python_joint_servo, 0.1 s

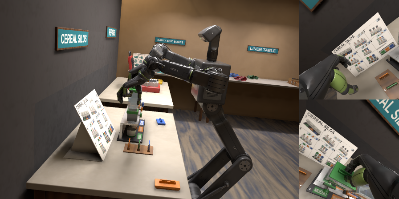R joints 108 -5 -92 85 -109 90 -87, 472 132 322, 0 0 -100, 100 -7 0, 8, tips 14 35 125, 24 57 126, 6 58 126, -10 42 56, -22 42 51. L joints 115 82 -106 109 80 -64 28, 474 400 290, 0 0 -100, -100 3 0, 67, tips 15 -6 125, 24 -88 126, 6 -88 126, -10 -40 66, -22 -40 59. Torso joints 426. Base. Camera 385 1697 605, 0 -97 -22, -99 -2 10
right.servo_j([1.888, -0.083, -1.608, 1.478, -1.895, 1.567, -1.511])
right.gripper.move(0.008)
right.move_thumb(0.014, 0.035, 0.125)
right.move_index(0.024, 0.057, 0.126)
right.move_middle(0.006, 0.058, 0.126)
right.move_ring(-0.010, 0.042, 0.056)
right.move_little(-0.022, 0.042, 0.051)
left.servo_j([2.010, 1.427, -1.847, 1.900, 1.394, -1.117, 0.486])
left.gripper.move(0.067)
left.move_thumb(0.015, -0.006, 0.125)
left.move_index(0.024, -0.088, 0.126)
left.move_middle(0.006, -0.088, 0.126)
left.move_ring(-0.010, -0.040, 0.066)
left.move_little(-0.022, -0.040, 0.059)
torso.move(0.426)
base.move(0.000, 0.000, 0.000)

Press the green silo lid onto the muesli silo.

right.servo_j([1.880, -0.084, -1.615, 1.481, -1.903, 1.562, -1.505])
right.gripper.move(0.000)
right.move_thumb(0.017, 0.056, 0.117)
right.move_index(0.022, 0.046, 0.122)
right.move_middle(0.006, 0.048, 0.121)
right.move_ring(-0.010, 0.042, 0.057)
left.move_little(-0.021, -0.040, 0.059)
